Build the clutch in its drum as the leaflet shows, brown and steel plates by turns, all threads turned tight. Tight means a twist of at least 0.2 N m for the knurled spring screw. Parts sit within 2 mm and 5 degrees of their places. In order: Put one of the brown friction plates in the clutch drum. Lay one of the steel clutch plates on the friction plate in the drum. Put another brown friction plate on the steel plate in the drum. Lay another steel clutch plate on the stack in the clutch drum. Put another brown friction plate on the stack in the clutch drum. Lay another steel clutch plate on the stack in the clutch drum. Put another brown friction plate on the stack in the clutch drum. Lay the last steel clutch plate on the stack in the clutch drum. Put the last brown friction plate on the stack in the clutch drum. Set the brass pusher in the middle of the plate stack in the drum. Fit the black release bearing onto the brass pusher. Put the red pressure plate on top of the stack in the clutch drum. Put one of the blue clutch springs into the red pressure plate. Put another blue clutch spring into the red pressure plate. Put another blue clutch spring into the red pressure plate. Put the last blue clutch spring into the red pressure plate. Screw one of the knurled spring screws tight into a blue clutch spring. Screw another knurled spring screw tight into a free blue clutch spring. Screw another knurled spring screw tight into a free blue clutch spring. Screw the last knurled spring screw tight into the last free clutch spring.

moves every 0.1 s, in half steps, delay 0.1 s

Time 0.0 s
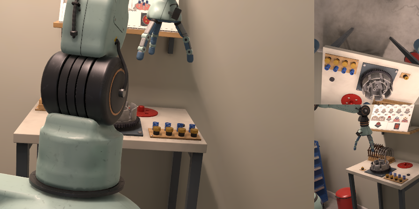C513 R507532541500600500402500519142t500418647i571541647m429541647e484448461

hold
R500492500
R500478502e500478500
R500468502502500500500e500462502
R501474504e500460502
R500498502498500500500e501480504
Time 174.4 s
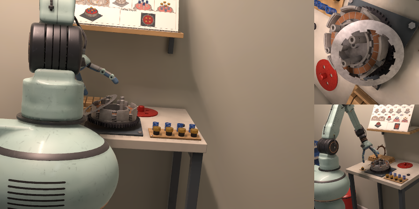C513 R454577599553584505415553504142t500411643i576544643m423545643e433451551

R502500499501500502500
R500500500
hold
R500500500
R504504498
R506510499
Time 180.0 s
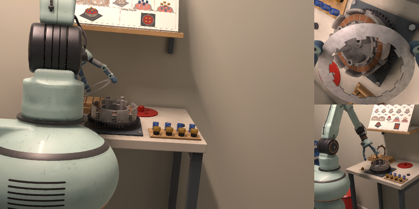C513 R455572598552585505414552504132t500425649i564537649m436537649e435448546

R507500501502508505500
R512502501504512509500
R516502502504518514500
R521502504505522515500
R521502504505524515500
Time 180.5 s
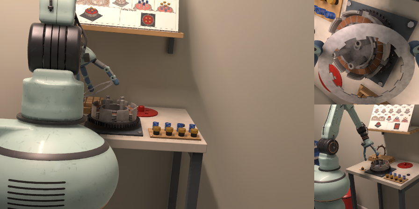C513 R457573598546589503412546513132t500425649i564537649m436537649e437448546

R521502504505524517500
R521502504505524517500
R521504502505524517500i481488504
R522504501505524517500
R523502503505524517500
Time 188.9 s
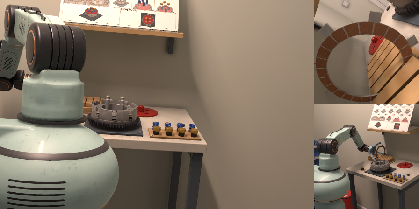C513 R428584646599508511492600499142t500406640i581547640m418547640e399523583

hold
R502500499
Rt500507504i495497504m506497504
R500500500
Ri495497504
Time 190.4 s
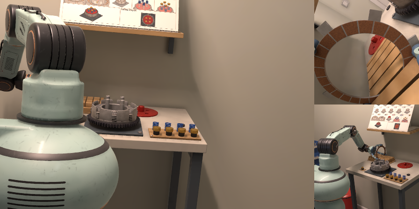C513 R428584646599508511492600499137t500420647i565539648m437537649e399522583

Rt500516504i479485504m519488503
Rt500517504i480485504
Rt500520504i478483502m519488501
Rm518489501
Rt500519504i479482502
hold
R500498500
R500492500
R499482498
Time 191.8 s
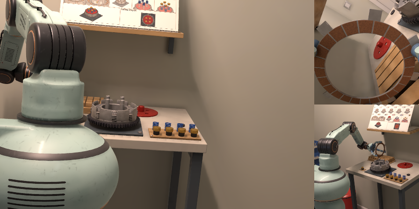C513 R429575643599508511492600499132t500421647i563537648m441536648e400512582

R518474433502502514500
R530480430504506529500t501518504i479480502m515488502
R540490432505508541500t501518504m515487502
R547494433506508552500t501518504
R551496433507508556500t502519505i480480503m515488502
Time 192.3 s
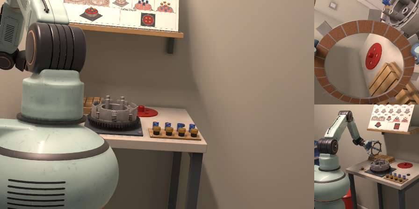C513 R435570626596527511473596502132t500420646i563536648m440535648e404486574

R554498434508508558500t502519505m515489502
R556498438505510557500t502519505i480480503
R558498448503510556500t502519505
R562500457503512556500t502519505m514490502
R566502466500514555500t502520505i480480503
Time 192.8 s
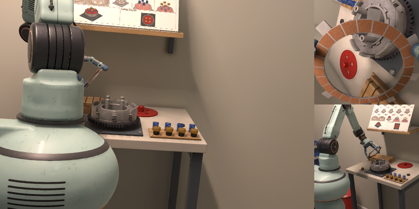C513 R448570610574566508433574510132t500419646i563535648m440534648e425457557

R568502476497514554500t502520505m513490502
R568506485497514554500t502520505
R565510489499514553500t502519505
R560514491498512551500t502519505m512490502
R546518495499510547500t502519505i480479503
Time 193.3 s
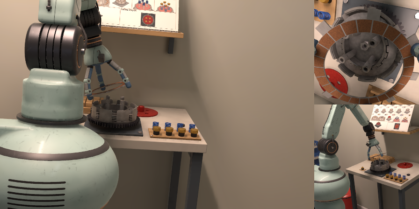C513 R466573602528596501406527522132t500419646i563535648m440534648e445447545

R528520499500508535500t502520505
R513516499500506524500t502520505
R504508498t502520505m511490502
Rt502520505
Rt502520505
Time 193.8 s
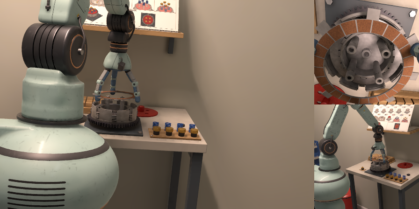C513 R473577601499600500404499528132t500419646i563535648m440534649e455449548

Rt502520505
Rt502520505m510491502
R497506499501500502500t503520505
R497512499503500503500t503520505
R497516499503498503500t503520505
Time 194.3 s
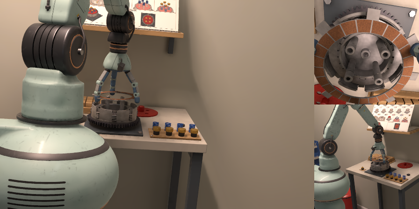C513 R472578601499600500404499528132t500419646i563535648m440534648e455449548

R497514499503498503500t503520505m510490502
R497508499t503520505
Rt503520505
Rt503520505m509491502
Rt503520505
Rt502515504i484487503m507493502
Rt501505502i495495502m503498501
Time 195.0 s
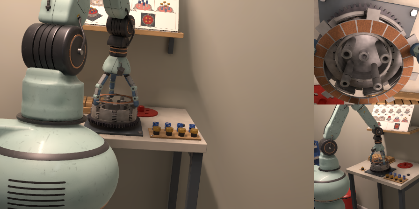C513 R471581601497600502404497527132t500419646i563535648m439533649e456450549

Rt500499500i501500500m499500500
Rt500497499i503500500m498501500
Rt500496499i505501500m496502500
Rt500493496i511506496m487508496
Rt500495498i511507496m488508496
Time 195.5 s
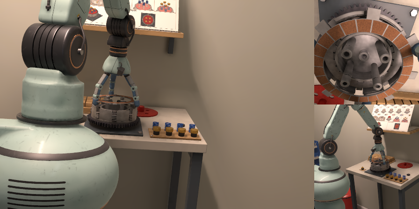C513 R471581601497600502404497527140t500415645i566537648m436535648e456450549

Rt500499499i507505496m492506496
R500502500t500502501i502502498
hold
hold
Rt500501500
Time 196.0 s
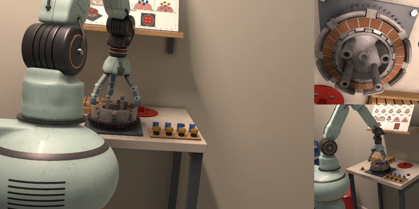C513 R471581601497600502404497527142t500413644i575543644m425543644e456450549

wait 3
R499492498
R499486498498502501500t500506503i497498503m504498503
R495482498498508501500t500512503i492495503m509495503
R491478495500514500500t500512502i491495502m510494502
R488472492500518500500i491495501m510494501
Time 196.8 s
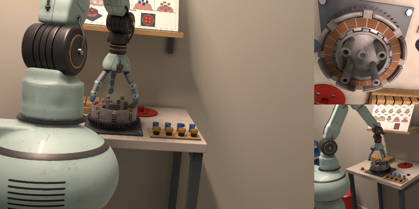C513 R471578600497600502405497531142t500422647i570540646m431540647e455449547

R483470490498524501500i489494500m510494500
R474474485496534502500t500507500i489494500m510494500
R468482481496542500500t500507500i490494500m510495500
R464488479497546499500t500508500i490494500m510495500
R461494476498546501500t500507500i490494500m510495500
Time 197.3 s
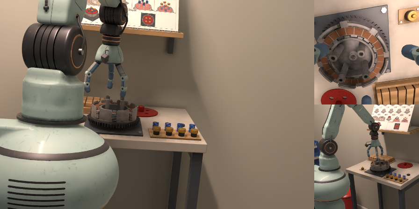C513 R464571597498600500419498558112t500433647i554531647m447531647e451445541

R460498474496546502500t500507500i490494500m510494500
R460500474496546502500t500508500i490494500m510494500
R458504475499546503500t500509500i490494500m510494500
R458506475499546503500t500509500i490494500m510494500
R462512473497546503500t500509500i490494500m510494500
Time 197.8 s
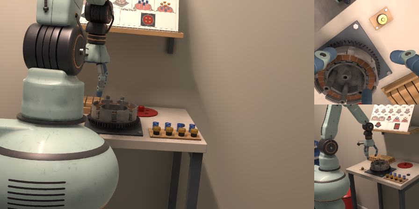C513 R453571590497600500451498587080t500445647i539522647m461523647e447443535

R462516473496548502500t500509500i490494500m511494500
R465520476496548502500t500512500i489494500m511494500
R468524477497546503500t500512500i489494500m510494500
R470532476497546503500t500512500i495498500m505497500
R474536481497546503500t500512500i496498500m504498500
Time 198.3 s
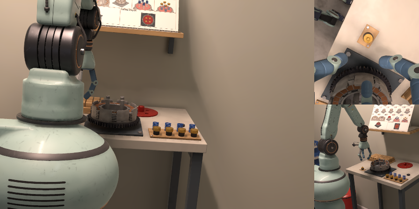C513 R444577583495600499493500600046t500462647i524514647m476514647e445442534

R481540487497544503500t500509500i499499500m501499500
R488540492497540503500t500503499i492495498m507496498
R493538494497536503500t500504500i499499500m501499500
R496534495497530503500t500505499i495497498m506497498
R499526498499522503500t500511496i489494494m511493494
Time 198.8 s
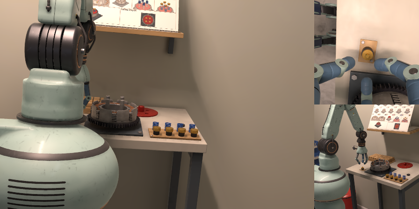C513 R439587580492600499531504595031t500473646i519511646m481511646e444446543

R500518500499516503500t500501500i502501500m497501500
R500510500i506503502
R500502500500502500500
hold
R500500500i501501501m499501501
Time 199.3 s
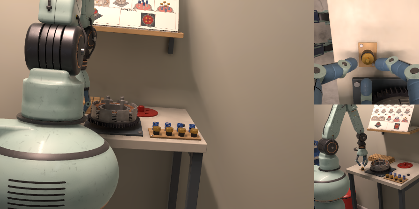C513 R439591580490600499540505591032t500476646i521512646m479511646e444448547

R500502500
R501510502
R501518502
R501526502
R501528502
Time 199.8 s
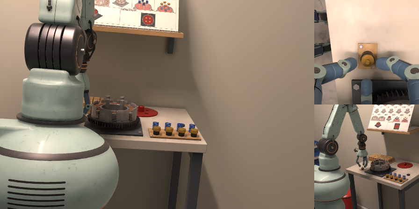C513 R439593580490600499540505592033t500475646i521512647m479512647e444450550

R500524500
R500516500
R500508500
hold
R500500500
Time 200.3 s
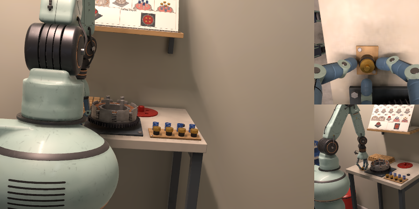C513 R439598580490600499540505592033t500475646i521512647m479512647e444453555

Rt500505500i495497500m506497500
Rt500511500i489494500m511494500
Rt500511501i489494500m511494500
Rt500502500i498499499m501499499
Rt500502497i494496495m502499497
Rt500505495i490493492m505497495
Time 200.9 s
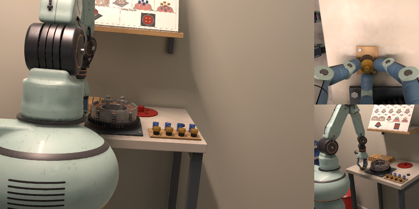C513 R439598580490600499540505592019t500482648i517511649m488507647e444453555

Rt500506496i489492493m507496495
Rt500508497i489492495m506496497
Ri491492496
Rt500506498i495493497m500500501
Ri493492496m501499499
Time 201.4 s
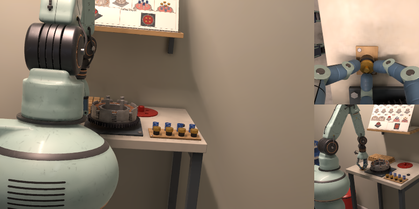C513 R439598580490600499540505592015t500481646i515510646m491505643e444453555

Rt500508496i492491495m503498498
R500496500i491491495m504497498
R500490500m504498498
R502478499t500505498i495492497m501500500
R505466502
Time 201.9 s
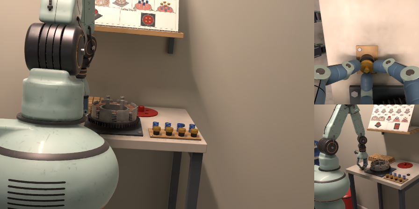C513 R439597580490600499540505592015t500482646i515510646m491505643e444453554

R517452510m500499500
R533442516
R551434526
R565430533t500507497i493492496m502499499
R575432541t500508497i492491495m503498498
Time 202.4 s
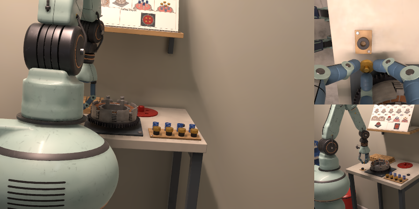C513 R446584583490600499540505592016t500481646i516510647m491505644e447446542

R579446544i491490495m504498498
R584466551
R584488552t500509496
R570512544500500500500
R549530531t500508497i493491496m500499500
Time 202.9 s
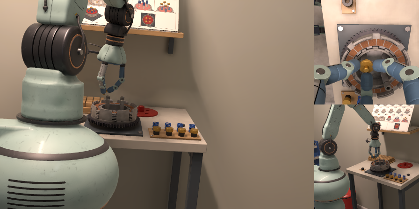C513 R468571596490599499540505592015t500481646i516509647m492505643e454446541

R528542518t500508496i492490495m501498499
R511544506t500508497i493491495m500499500
R503538501t500507497i494491496m499500500
R500530500i495492496
R498520501m499500500
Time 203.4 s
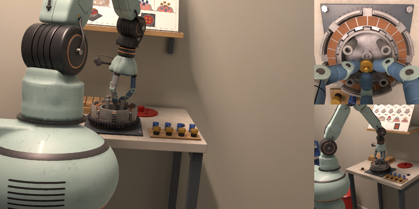C513 R475581600490599499540505592015t500481646i516509647m492505643e460452551

R497512499
hold
hold
hold
R502502499
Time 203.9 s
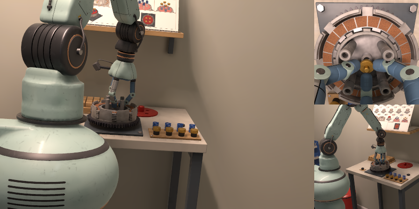C513 R475584600490599499540505592016t500481646i516509647m491505643e460453553

R502504499501500497500
R500508500500500496500
R498508501500500496500
R500510500
R500510500
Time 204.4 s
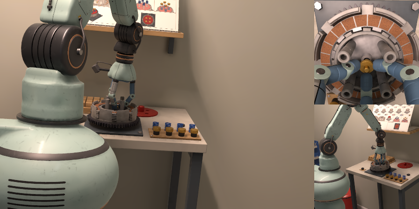C513 R475586600493600499540503592016t500481646i517509647m491505643e460454553

R500508500
R500506500t500505498i494494497
R500506500t500504498i495495497m499501501
hold
R500502500t500505498
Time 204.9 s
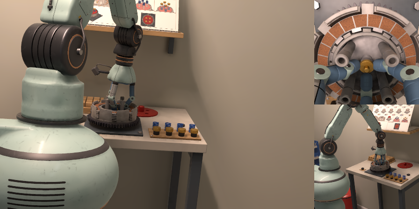C513 R475588600493600499540504592017t500481646i517509647m491505644e460455555

hold
Ri495495498
Rt500502499i498498499
Rt500499500i500499500
Rt500498500i502501500m498501500
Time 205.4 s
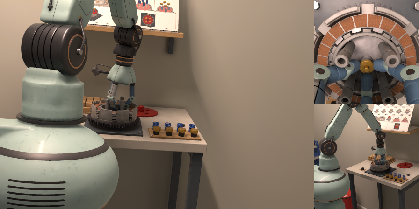C513 R475588600493600499540504592018t500481646i517510647m490506644e460455555

R500500500t500498500
Rm498501500
hold
Rt500501500
Rm498501501
R500496500
R500492500
